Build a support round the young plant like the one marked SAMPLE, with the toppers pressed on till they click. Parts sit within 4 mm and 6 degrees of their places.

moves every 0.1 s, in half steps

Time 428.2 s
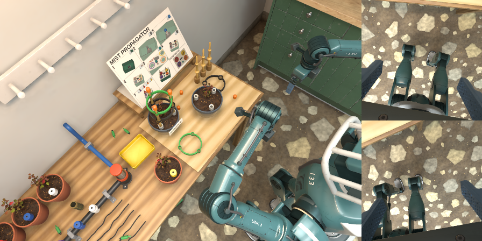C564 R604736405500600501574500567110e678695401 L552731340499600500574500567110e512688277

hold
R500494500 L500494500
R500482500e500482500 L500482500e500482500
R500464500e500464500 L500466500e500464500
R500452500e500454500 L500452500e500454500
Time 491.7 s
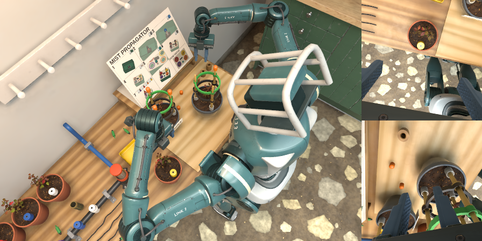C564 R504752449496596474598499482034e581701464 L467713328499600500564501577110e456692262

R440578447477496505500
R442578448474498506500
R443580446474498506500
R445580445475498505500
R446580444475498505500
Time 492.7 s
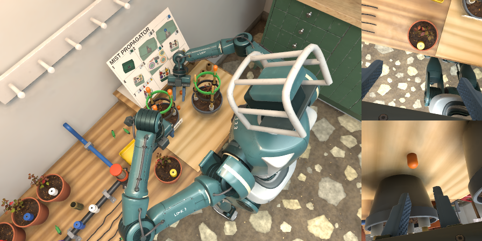C564 R475792419492577436599499488034e553732453 L467713328499600500564501577110e456692262

R487522482
hold
R500500500
hold
R500502500
R503516504
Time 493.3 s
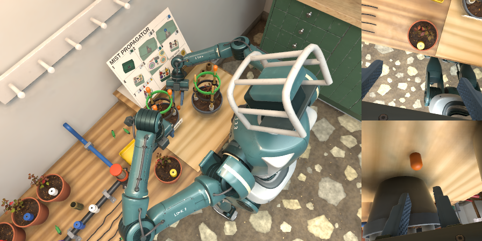C564 R474795417492576436599500488034e551733452 L467713328499600500564501577110e456692262

R502534508
R502544505
R501548503e493516487
R502546501
R500538500
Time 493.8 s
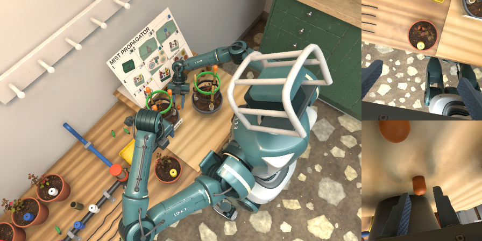C564 R474806418492576436599500488034e549738449 L467713328499600500564501577110e456692262

R500524500
hold
hold
hold
hold
R500500500502500501466
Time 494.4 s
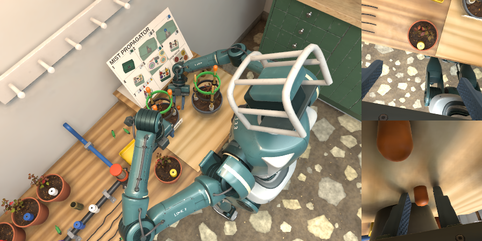C564 R474809418492577436599500488034e548740448 L467713328499600500564501577110e456692262

hold
hold
hold
hold
hold
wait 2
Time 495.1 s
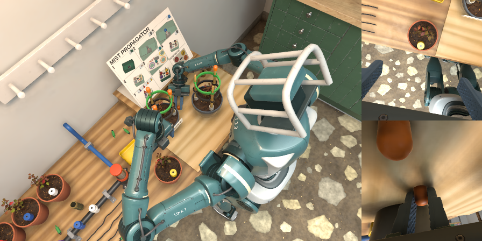C564 R474809418492577437599500488018e549740448 L467713328499600500564501577110e456692262

R500480500
R500460500
R501440507
R504428514498500499500
R506410519
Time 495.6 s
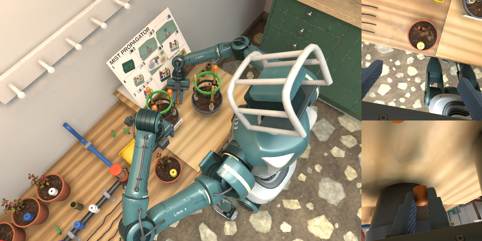C564 R475795420492577436599500487018e551734452 L467713328499600500564501577110e456692262

R509398521
R511392522
R512394520
R514394517
R517394514e524444515
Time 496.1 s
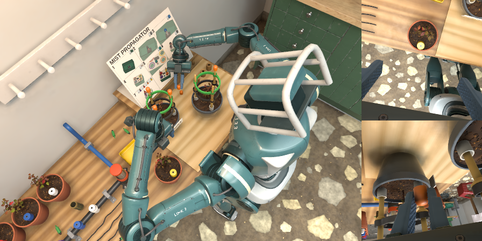C564 R478766425492577436599500487018e557720458 L467713328499600500564501577110e456692262

R520392513e525442513 Le500500500
R524394511
R532398504
R540402497
R552416483
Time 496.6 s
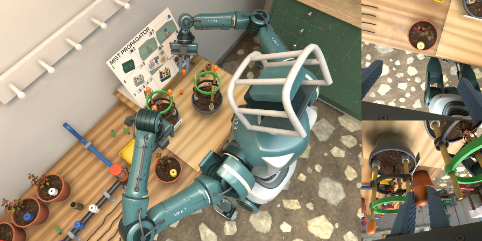C564 R487739426492577437599500487018e565707461 L467713328499600500564501577110e456692262

R562434470
R559464466e554484513
R546490470498500499500e543490510
R524502481
hold
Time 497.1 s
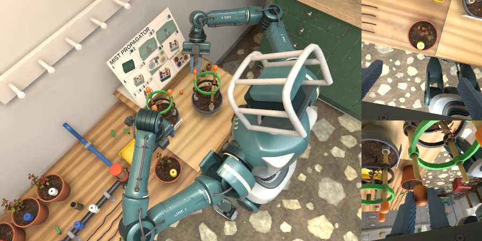C564 R498732419492577436599500487018e577702464 L467713328499600500564501577110e456692262

hold
hold
R498500508
R495502513
R494512511
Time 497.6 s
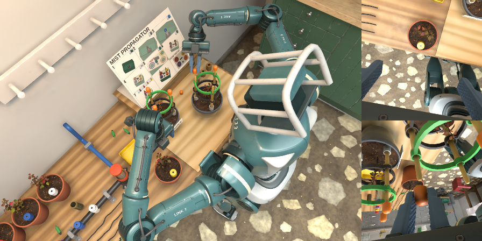C564 R498733421492576436599500487018e576703464 L467713328499600500564501577110e456692262

R498524504
R500532500
R500534500
R502532501
R501538503
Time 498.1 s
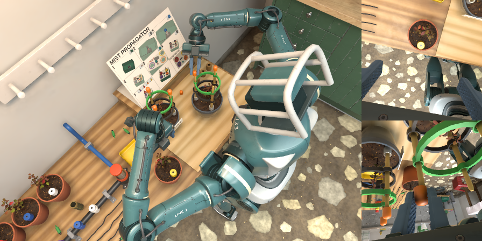C564 R498736421491575435599501487018e577705464 L467713327499600500564501577110e456692262

R501526503
R501514503
R501510503
R500510500
hold
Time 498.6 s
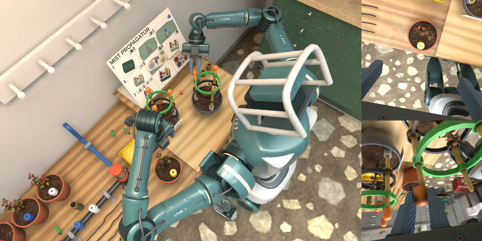C564 R497736421491576436599500487018e576705464 L467713328499600500564501577110e456692262

hold
R500490500
R500474500
R500484500
R500512500
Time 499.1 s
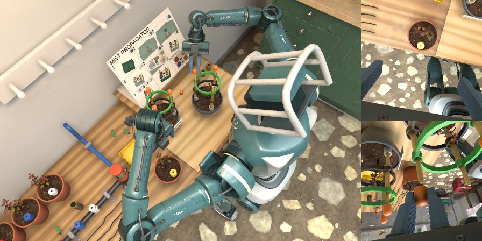C564 R498734421492577436599500487018e576704464 L467713328499600500564501577110e456692262

R500530500
R500534500
R502532501
R501536503
R500524504e498496499
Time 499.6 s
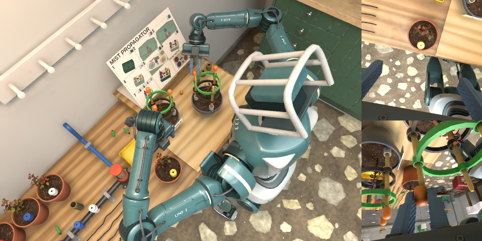C564 R498737421491575434599501487018e577706464 L467713327499600500564501577110e456692262

R500512504
R499510502
hold
hold
hold
R499500502500500500500
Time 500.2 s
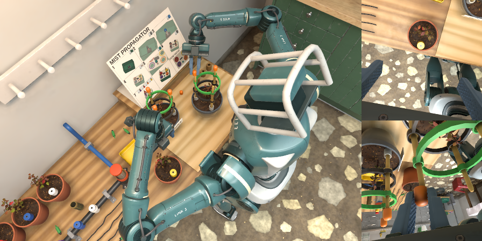C564 R497737421491576436599500487018e576705464 L467713328499600500564501577110e456692262

hold
hold
hold
R500502500500500500510
hold
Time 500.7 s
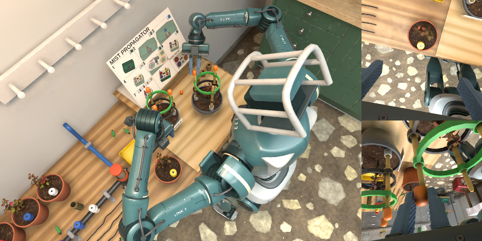C564 R497737421491576435599500487023e576705464 L467713328499600500564501577110e456692262

hold
hold
hold
hold
hold
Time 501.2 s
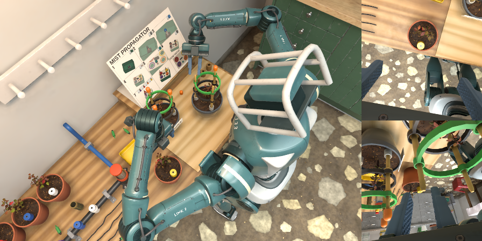C564 R497737421491576435599500487028e576705464 L467713328499600500564501577110e456692262

hold
R502502501510500499500
R502502501518500496500
R501498503524500497500
R502494505529500497500
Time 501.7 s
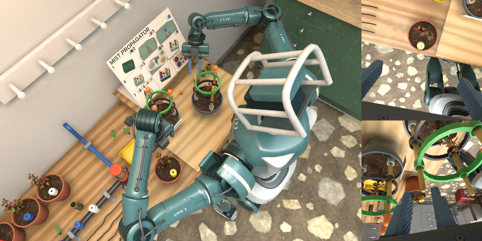C564 R498737422493584447599500487028e575702463 L467713328499600500564501577110e456692262

R502494505529500497500
R500494504524500497500
R501494503520500497500
R501494503520500497500
R502496501520500497500
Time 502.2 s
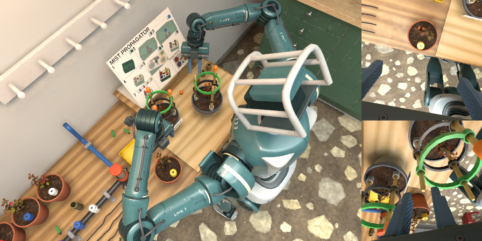C564 R498735423495594466599500487028e573695461 L467713328499600500564501577110e456692262

R500494500520500497500
R500496500522500498500
R501496498524500497500
R502496496529500497500
R500494496531500497500e480462478
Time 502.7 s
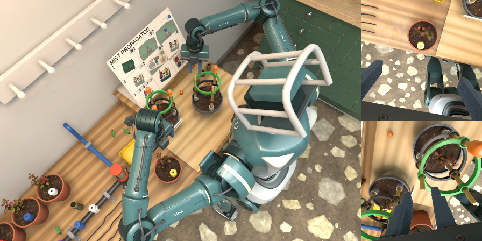C564 R498734422498599489599501487028e569688458 L467713328499600500564501577110e456692262

R500494496527500496500
R501496498518500496500
R502498501510500499500
R500500500
hold
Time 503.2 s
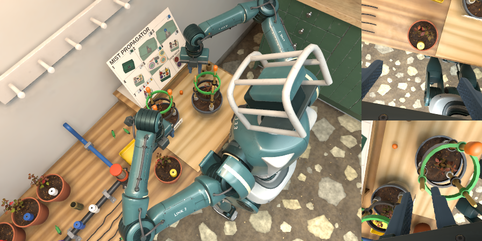C564 R498733422500600501599501487028e566683455 L467713328499600500564501577110e456692262

hold
hold
hold
hold
hold
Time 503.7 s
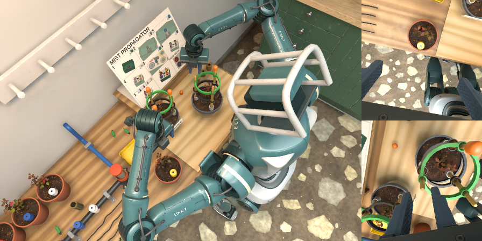C564 R498733422500600501599501487028e566683455 L467713328499600500564501577110e456692262

hold
hold
R507512524500500500508
R516526550
R524542572
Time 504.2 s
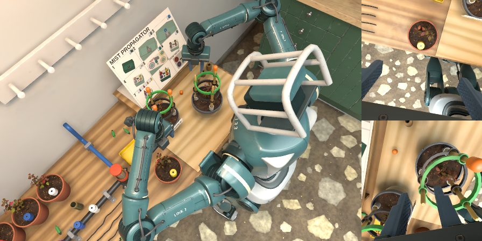C564 R500737429499600501599501487036e569685457 L467713328499600500564501577110e456692262

R528550586
R533558591e555532525
R533558586
R528548570
R519534549500500500500
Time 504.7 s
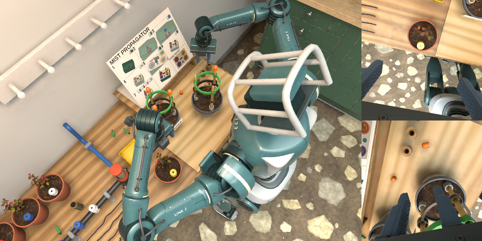C564 R508751450500600500599500487036e582694463 L467713328499600500564501577110e456692262

R509518525
R502506508
hold
hold
R501506503501508498494
R503516504501516498500
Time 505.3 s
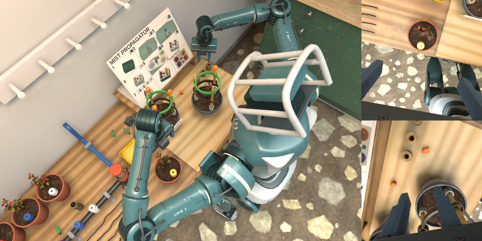C564 R509752453500600501599500485031e584696464 L467713328499600500564501577110e456692262

R504524505501526498500
R503530506502532496500
R502532508502536496500
R503532506504536497500
R505532507504536497500
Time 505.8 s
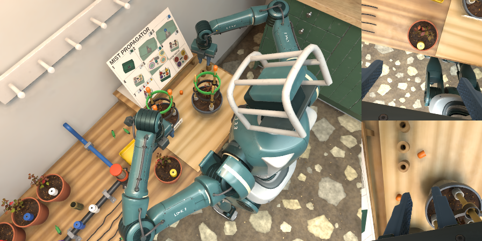C564 R510760454503600502590498457030e583698464 L467713328499600500564501577110e456692262

R505532507502536496500
R503532506502536496500
R503534506504536497500e496502500
R503532506504536497500
R503530506502536496500
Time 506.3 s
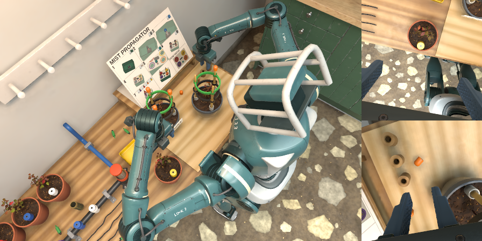C564 R511769456506600503571497429030e581700464 L467713328499600500564501577110e456692262

R505532507502536496500
R505534507504536497500
R506534506504536497500
R503532506502536496500
R503532506502536496500
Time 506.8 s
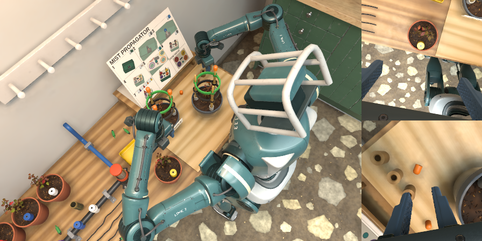C564 R512778458510599502543497410030e579704465 L467713328499600500564501577110e456692262

R503532506502536496500
R505532507503534499500
R504534505503536499500
R504532505502536496500
R503532506502536496500
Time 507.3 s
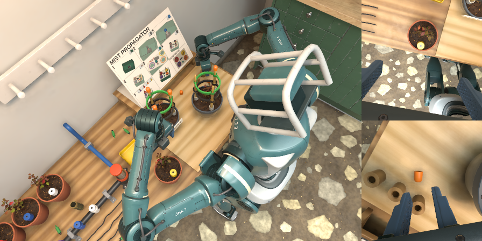C564 R513787460513599500510498401030e577708465 L467713328499600500564501577110e456692262

R503532506504534497500
R503532506504532497500
R503534506501522498500e489512499
R502534505501512498500e492508498
R503522504
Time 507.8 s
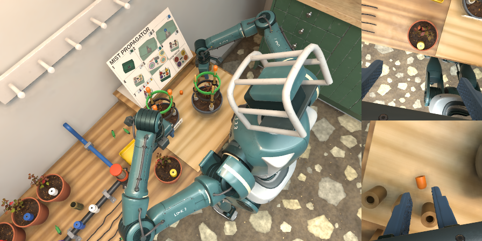C564 R514796461515599498486500401030e575712464 L467713328499600500564501577110e456692262

R502508501500500500500
hold
hold
R501518498500502500500
R504536497
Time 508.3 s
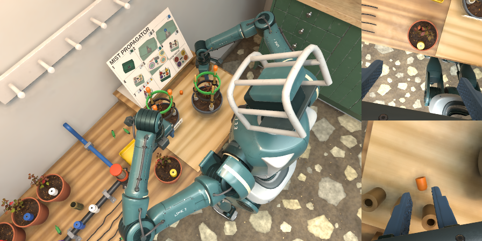C564 R514798461515599498485500401030e575713464 L467713328499600500564501577110e456692262

R505546498500502500500
R505544498
R507542499
R505536498
R503522499
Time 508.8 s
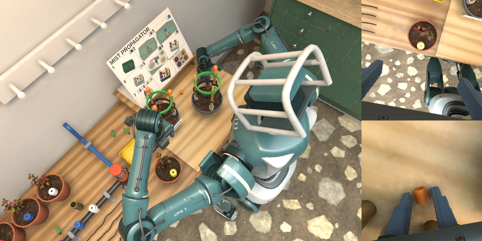C564 R516810461515599498485500401030e573718464 L467713328499600500564501577110e456692262

hold
hold
hold
R502500501500500500470
hold
R500500500
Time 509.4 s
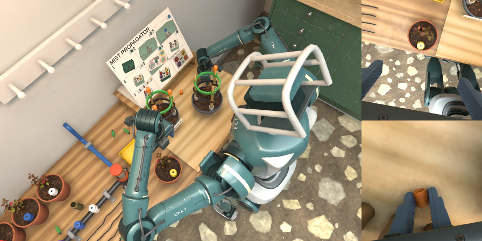C564 R516811461515599498485500401018e573719464 L467713328499600500564501577110e456692262

hold
hold
hold
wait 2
R500484500
R500466500
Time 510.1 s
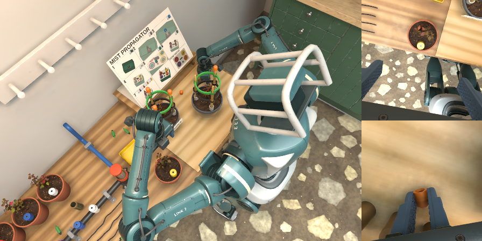C564 R516808461515599498485500401018e574718464 L467713328499600500564501577110e456692262

R500448500
R500440500499500502500
R496444498493492510500
R494452494483482518500
R494456494480478523500
